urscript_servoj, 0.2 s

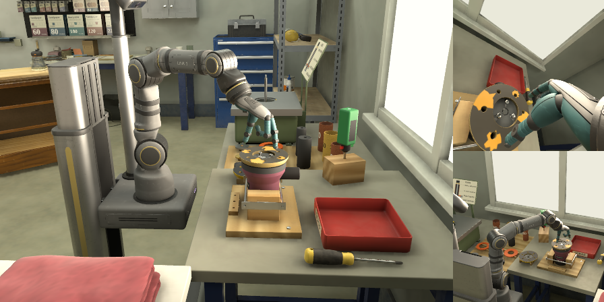R joints -9 -4 -48 90 -1 53 -2, 411 -272 203, 3 -2 -100, 80 -59 4, 55, tips 13 -9 104, 13 82 105, 5 37 62. Torso joints 317. Base. Camera 397 -1211 521, -7 94 -34, 100 7 -2
servoj([-0.1628, -0.0613, -0.8298, 1.5728, -0.0146, 0.9297, -0.0386])
rq_move(80)
set_thumb([0.013, -0.009, 0.104])
set_index([0.013, 0.082, 0.105])
set_middle([0.005, 0.037, 0.062])
set_torso([0.317])
set_base([0.000, 0.000, 0.0000])

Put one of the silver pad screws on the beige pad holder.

servoj([-0.1627, -0.0678, -0.8267, 1.5907, -0.0217, 0.9162, -0.0346])
rq_move(132)
set_thumb([0.013, 0.002, 0.104])
set_index([0.013, 0.070, 0.105])
set_base([0.000, 0.000, -0.0001])
